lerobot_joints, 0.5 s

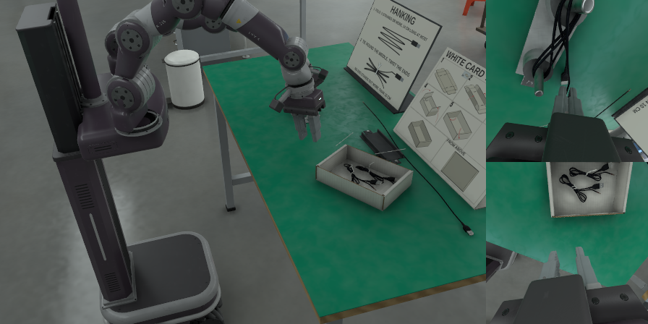R joints 26 20 25 82 1 43 -66, 485 -391 189, 16 -7 -98, 62 -77 16, 30. L joints -18 65 14 45 0 36 127, 662 -2 45, 33 -10 -94, 90 34 28, 4. Torso joints 687. Base. Camera 100 -1382 838, 17 81 -56, 97 -25 -7
{"right_j1.pos": 25.7, "right_j2.pos": 20.1, "right_j3.pos": 25.3, "right_j4.pos": 81.7, "right_j5.pos": 0.8, "right_j6.pos": 42.7, "right_j7.pos": -65.9, "right_grip.pos": 32, "left_j1.pos": -17.7, "left_j2.pos": 64.7, "left_j3.pos": 13.7, "left_j4.pos": 44.8, "left_j5.pos": -0.5, "left_j6.pos": 36.3, "left_j7.pos": 126.9, "left_grip.pos": 5, "t1.pos": 686.5, "forward.pos": 0.0, "left.pos": 0.0, "turn_left.pos": 0.0}

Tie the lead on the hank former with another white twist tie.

{"right_j1.pos": 25.7, "right_j2.pos": 20.1, "right_j3.pos": 25.3, "right_j4.pos": 81.7, "right_j5.pos": 0.8, "right_j6.pos": 42.7, "right_j7.pos": -65.9, "right_grip.pos": 32, "left_j1.pos": -18.5, "left_j2.pos": 66.5, "left_j3.pos": 12.1, "left_j4.pos": 42.7, "left_j5.pos": -1.0, "left_j6.pos": 38.4, "left_j7.pos": 128.0, "left_grip.pos": 19, "t1.pos": 686.5, "forward.pos": 0.0, "left.pos": 0.0, "turn_left.pos": 0.0}
